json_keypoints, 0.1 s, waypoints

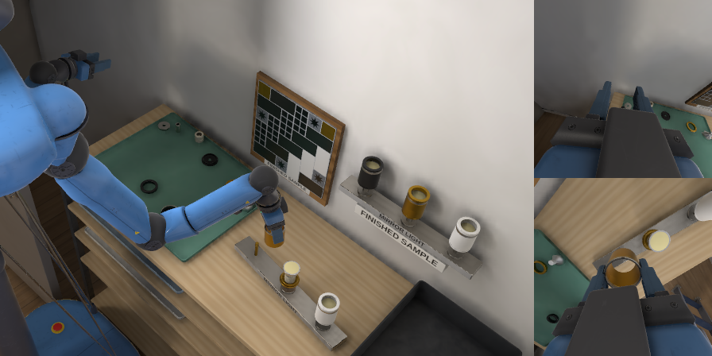R 514 -481 201, 18 -10 -98, -47 -88 0, 57. L 518 272 360, 94 11 -32, 12 -99 0, 42. Base. Camera -368 -1125 1573, 54 42 -73, 68 -73 8
{"right": {"points": [491.8, -469.1, 318.3, 532.0, -447.0, 200.9, 495.8, -515.0, 201.0]}, "left": {"points": [404.7, 258.7, 398.2, 521.5, 241.9, 360.4, 514.0, 303.1, 360.3]}, "base": [0.0, 0.0, 0.000]}

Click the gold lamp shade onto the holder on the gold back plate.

{"right": {"points": [480.2, -548.3, 339.4, 512.7, -530.4, 220.9, 480.4, -585.8, 221.0]}, "left": {"points": [405.0, 259.4, 397.7, 521.8, 242.6, 359.8, 514.3, 303.8, 359.8]}, "base": [-0.3, 0.0, 0.000]}
